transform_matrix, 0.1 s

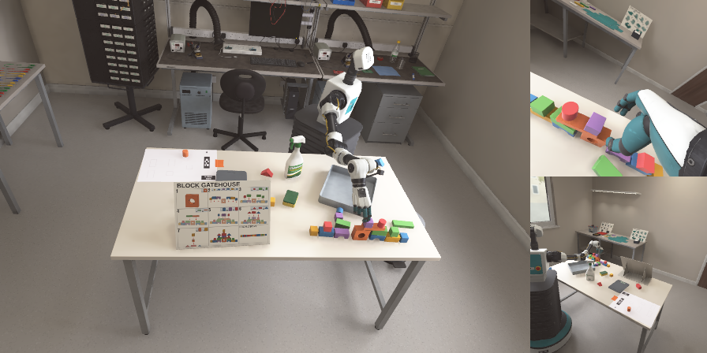R 583 -682 157, 18 9 -98, 67 -74 5, 51, tips 15 14 124, 24 79 125, 6 80 125, -10 40 66, -22 39 59. Base. Camera 871 -1894 1256, -45 63 -63, 76 64 10
matrix: 0.725 0.665 0.180 0.583 0.661 -0.745 0.093 -0.682 0.195 0.052 -0.979 0.157; gripper: 0.051; thumb: 0.015 0.014 0.124; index: 0.024 0.079 0.125; middle: 0.006 0.080 0.125; ring: -0.010 0.040 0.066; little: -0.022 0.039 0.059
base: 0.000 0.000 0.000

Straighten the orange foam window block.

matrix: 0.724 0.668 0.170 0.577 0.666 -0.742 0.076 -0.695 0.177 0.058 -0.983 0.119; little: -0.021 0.039 0.059
